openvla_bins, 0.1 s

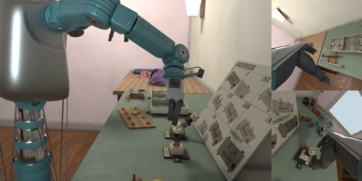R 118 100 731, -2 98 19, -21 19 -96, 21, tips 17 22 106, 17 72 108, 6 43 74. L -94 -279 1331, -2 98 19, -72 12 -69, 96, tips 15 12 123, 21 -106 124, 4 -106 125. Base. Camera 332, 2 -98 -19

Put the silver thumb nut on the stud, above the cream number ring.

123 122 143 128 123 127 51 128 128 128 128 127 128 128 128 128 128 128 128 128 128 128 255 128 128 128 128 128 128 128 128 128 128 128 128
